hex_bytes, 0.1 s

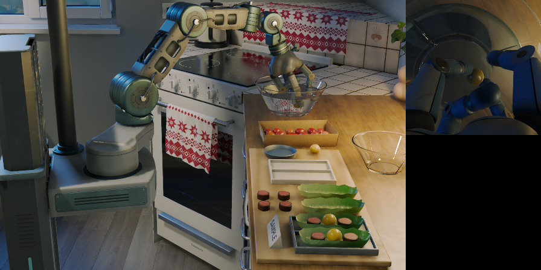R 304 510 1829, 37 93 4, 11 0 -99, 23, tips 0 -16 157, 39 0 158, 0 25 159, 23 0 98. Base. Camera 566, 0 33 94, 100 0 0

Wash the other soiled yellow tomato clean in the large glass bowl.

7B57BA7C7800800800F3F800800800800800800800800800800800800800800800
